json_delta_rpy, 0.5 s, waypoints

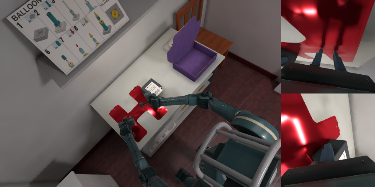R 696 -114 47, 72 -12 -69, 67 -13 73, 0. L 692 104 16, 57 -34 -75, 52 86 0, 34. Base. Camera 163 152 1247, 43 -19 -88, -71 -68 -20

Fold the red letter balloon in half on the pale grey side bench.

{"right": {"position": {"x": 1.2, "y": -15.7, "z": -2.0}, "rotation": {"roll": -0.9, "pitch": 0.2, "yaw": -1.1}}, "left": {"position": {"x": -2.2, "y": 16.9, "z": -14.3}, "rotation": {"roll": 0.9, "pitch": 1.7, "yaw": 0.7}, "grip": 0.33}, "base": {"forward": -0.1, "left": -0.2, "turn_left": 0.0}}
